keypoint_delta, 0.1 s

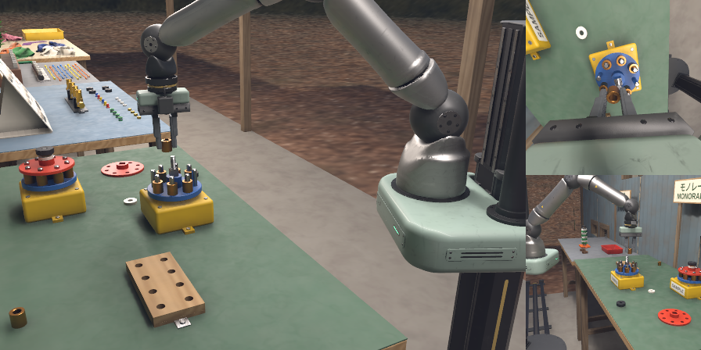R -222 335 1105, 0 100 0, 95 0 32, 23. Base. Camera 527, 0 35 94, 100 0 0

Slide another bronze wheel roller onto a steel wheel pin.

R468525501507500504489500496
